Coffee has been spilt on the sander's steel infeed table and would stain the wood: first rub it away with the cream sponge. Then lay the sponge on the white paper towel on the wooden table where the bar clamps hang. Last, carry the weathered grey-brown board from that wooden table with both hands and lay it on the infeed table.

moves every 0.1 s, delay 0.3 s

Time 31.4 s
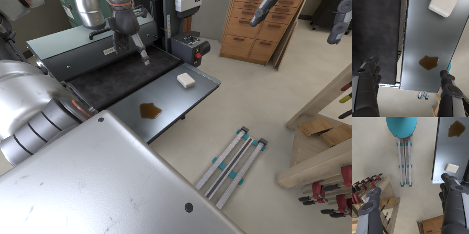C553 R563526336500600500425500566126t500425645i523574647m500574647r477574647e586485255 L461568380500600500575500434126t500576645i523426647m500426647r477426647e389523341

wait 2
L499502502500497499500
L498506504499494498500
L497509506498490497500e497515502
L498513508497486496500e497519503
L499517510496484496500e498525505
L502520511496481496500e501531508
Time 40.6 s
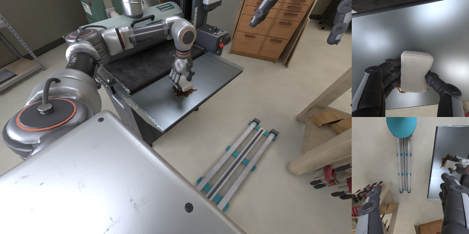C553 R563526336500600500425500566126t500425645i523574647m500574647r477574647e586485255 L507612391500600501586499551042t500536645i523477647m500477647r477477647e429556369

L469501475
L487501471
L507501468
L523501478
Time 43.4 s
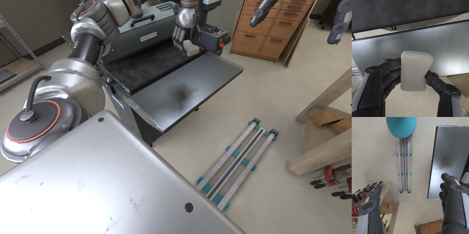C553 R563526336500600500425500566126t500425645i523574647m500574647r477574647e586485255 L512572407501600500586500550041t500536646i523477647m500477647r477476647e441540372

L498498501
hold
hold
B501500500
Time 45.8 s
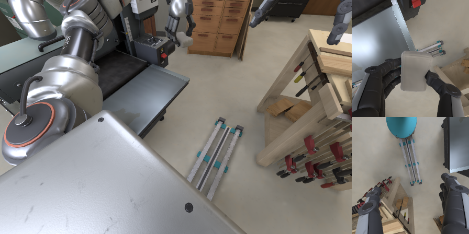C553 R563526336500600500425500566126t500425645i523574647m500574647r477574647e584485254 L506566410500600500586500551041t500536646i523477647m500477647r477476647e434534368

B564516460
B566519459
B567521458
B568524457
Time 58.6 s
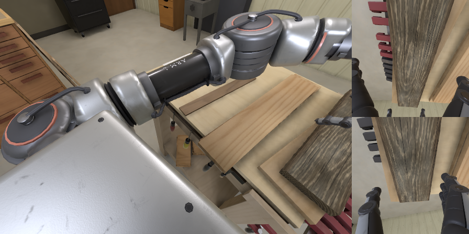C553 R670580329515598514439498579126t500425645i523574647m500574647r477574647e629520241 L619580290518598511440502580126t500602626i523398629m500398629r477398629e537532324

Rt500478483i500521485m500521485r500521485
Rt500485487
hold
hold
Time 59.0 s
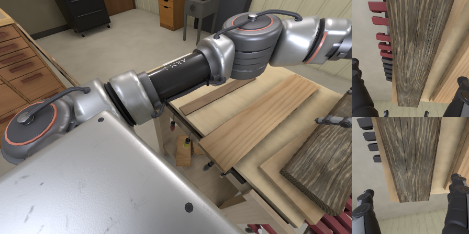C553 R670580329515598514439498579126t500406633i523595635m500595635r477595635e629520241 L619580290518598511440502580126t500602625i523398629m500398629r477398629e537532324

hold
R498510501t500505505i500495503m500495503r500495503 L499509501t500495504i500505503m500505503r500505503
R497520503i500489507m500489507r500489507 L497519502t500495505i500511507m500511507r500511507
R497527504500501499500t500506505 L496527503t500495505m500505503
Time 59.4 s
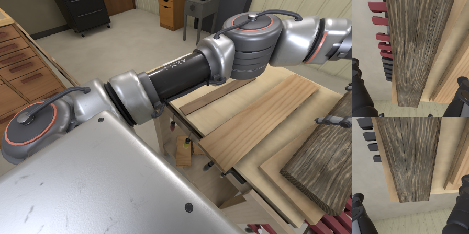C553 R670580329515598514439498579126t500398625i523602629m500602629r477602629e629520241 L619580290518598511440502580126t500602625i523398629m500398629r477398629e537532324

R497530504t500507505i500495502m500495502r500495502 L496531503t500495504i500504502m500505503r500504502
R498530502t500503502i500502498m500502498r500502498e502511502 L497529501t500494505i500503501m500504502r500503501
R499527500t500506505i500501500m500501500r500501500e502510501 L498526500t500497503i500499499m500501501r500498499
R499523499t500501501i500498501m500498501r500498501e502509501 L500523500t500491506i500503501m500504502r500502501
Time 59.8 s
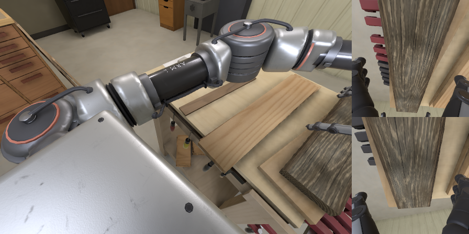C553 R669589330516598514440499580126t500403630i523592635m500592635r477592635e630523242 L617589291518598511440502580126t500598629i523407635m500406634r477407635e536536326

R500519500t500501501i500497502m500497502r500497502e501508501 L500520500t500499500i500501500m500499499
R501511500t500506504i500494503m500494503r500494503 L500511500t500494503i500504502m500502501r500506503
R500504500t500501500i500499500m500499500r500499500 Lt500501499i500499500r500501500
L500500500t500501500i500499500
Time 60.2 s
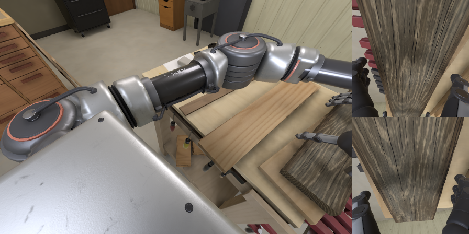C553 R669601330516598514440499580126t500407633i523591635m500591635r477591635e631528243 L617601291518598511440502580126t500591634i523410636m500409636r477409636e536544328

Rt500498499i500502499m500502499r500502499 Lr500498499
Rt500500501i500499501m500499501r500499501 L500500500i500503502m500503502r500501502
Rt500502502i500497503m500497503r500497503 Lt500496503i500505504m500505504r500504503
Rt500505503i500496503m500496503r500496503 Li500505504r500506504
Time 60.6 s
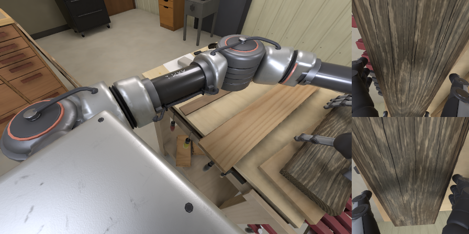C553 R669602330516598514440499580126t500409634i523590636m500590636r477590636e631529243 L617602291518598511440502580126t500592634i523409636m500410636r477410636e536544328

Rt500505504i500496504m500496504r500496504 Lt500496503i500505503m500505503r500507504
Rt500504503i500495504m500495504r500495504 Lt500496503i500506504m500506504
Rt500503503i500494504m500494504r500494504 Lt500496503i500506504r500504503
Rt500506503i500492504m500492504r500492504 Lt500496503m500504503r500503503
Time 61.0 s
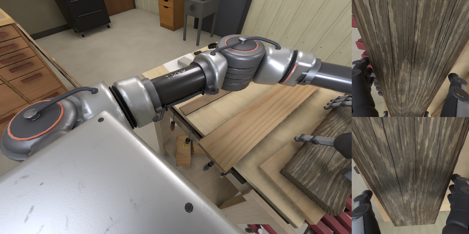C553 R669602330516598514440499580126t500411636i523587639m500587639r477587639e631529243 L617602291518598511440502580126t500589636i523414639m500414640r477415640e536544328

Rt500506504i500493504m500493504r500493504 Lt500495503i500502501m500505503r500503502
Rt500507504i500499501m500494503r500494503 Lt500495503i500501500m500505503r500506503
Rt500504503m500501500r500496503 Lt500495503i500500499m500503501r500507503
Rt500501500i500497501m500499500r500499500 Lm500501500r500505503
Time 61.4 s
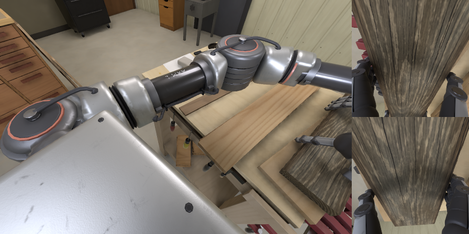C553 R669602331516598514440499580126t500415639i523582642m500581643r477581643e631529243 L617602291518598511440502580126t500585639i523418642m500419643r477418642e536544328

Rt500508504i500491504m500494503r500495502 Lt500501500m500502501r500499500
Rt500518507i500487506m500488505r500490504 Lt500492503i500504502m500506503r500503501
Rt500525509i500485506m500485506r500486505 Lt500482507i500509505m500512505r500509503
Rt500524508m500487505 Lt500475508i500513505m500515505r500513504
